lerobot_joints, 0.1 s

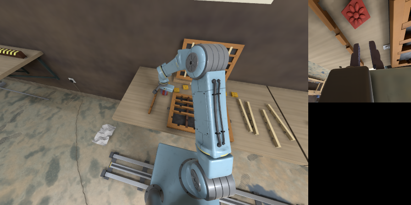R joints -22 41 11 96 -24 50 37, 534 266 68, 0 0 -100, -21 -98 0, 21. Torso joints 529. Base. Camera 11 202 656, 57 14 -81, 24 -97 0
{"j1.pos": -21.8, "j2.pos": 41.4, "j3.pos": 11.3, "j4.pos": 96.3, "j5.pos": -24.4, "j6.pos": 50.4, "j7.pos": 37.5, "grip.pos": 29, "t1.pos": 528.6, "forward.pos": 0.0, "left.pos": 0.0, "turn_left.pos": 0.0}

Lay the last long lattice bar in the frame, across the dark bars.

{"j1.pos": -22.9, "j2.pos": 43.9, "j3.pos": 12.6, "j4.pos": 91.6, "j5.pos": -26.5, "j6.pos": 53.4, "j7.pos": 32.7, "grip.pos": 29, "t1.pos": 528.7, "forward.pos": 0.0, "left.pos": -0.1, "turn_left.pos": 0.0}
